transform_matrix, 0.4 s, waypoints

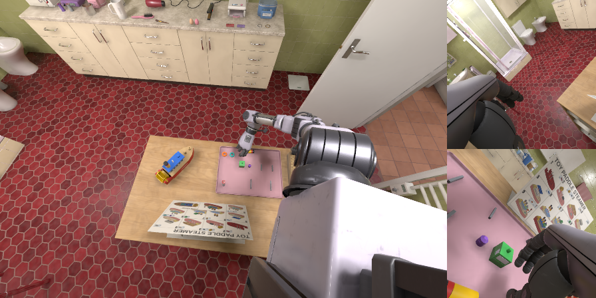R 213 -472 75, 23 18 -96, -11 98 16, 32, tips 15 23 124, 23 71 126, 5 70 126, -11 40 66, -27 38 60. L 242 294 698, 0 0 -100, -100 0 0, 96, tips 15 12 123, 26 -105 124, 5 -106 125, -16 -106 122, -40 -102 103. Base. Head -69 65. Camera 181 -56 980, 15 -39 -91, -94 -35 0
right matrix: -0.966 -0.108 0.234 0.213 -0.066 0.981 0.180 -0.472 -0.249 0.159 -0.955 0.075; gripper: 0.032; thumb: 0.015 0.023 0.124; index: 0.023 0.071 0.126; middle: 0.005 0.070 0.126; ring: -0.011 0.040 0.066; little: -0.027 0.038 0.060
left matrix: 0.000 -1.000 0.000 0.242 -1.000 0.000 0.000 0.294 0.000 0.000 -1.000 0.698; gripper: 0.096; thumb: 0.015 0.012 0.123; index: 0.026 -0.105 0.124; middle: 0.005 -0.106 0.125; ring: -0.016 -0.106 0.122; little: -0.040 -0.102 0.103
base: 0.000 0.000 0.000
head: -1.209 1.140

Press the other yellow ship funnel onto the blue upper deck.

right matrix: -0.890 -0.331 0.313 0.165 -0.309 0.943 0.119 -0.502 -0.335 0.009 -0.942 0.054; thumb: 0.015 0.024 0.124; index: 0.023 0.071 0.125; middle: 0.005 0.070 0.125; ring: -0.012 0.041 0.066
left matrix: 0.000 -1.000 0.000 0.242 -1.000 0.000 0.001 0.294 -0.001 0.000 -1.000 0.698
head: -1.207 1.140
